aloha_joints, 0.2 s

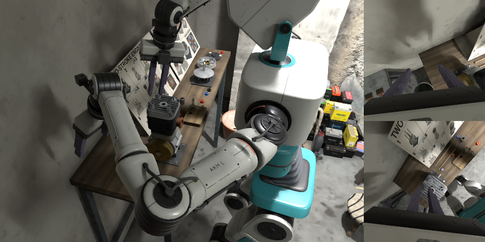R joints 135 0 -107 84 -52 76 131, 417 82 288, 18 8 -98, -81 -56 -19, 23. L joints 107 68 -88 110 -91 83 32, 508 318 230, 42 -8 -91, -18 -98 0, 93. Torso joints 345. Base. Camera 34 773 824, 29 -70 -65, -92 -39 0
[1.861, 1.194, -1.539, 1.923, -1.597, 1.446, 0.565, 0.72, 2.356, 0.001, -1.864, 1.460, -0.903, 1.320, 2.283, 0.18, 0.345, 0.000, 0.000, 0.000]

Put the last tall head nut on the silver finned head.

[1.860, 1.193, -1.540, 1.923, -1.598, 1.447, 0.566, 0.72, 2.393, 0.182, -1.847, 1.740, -1.054, 1.191, 2.117, 0.18, 0.345, 0.000, 0.000, 0.000]
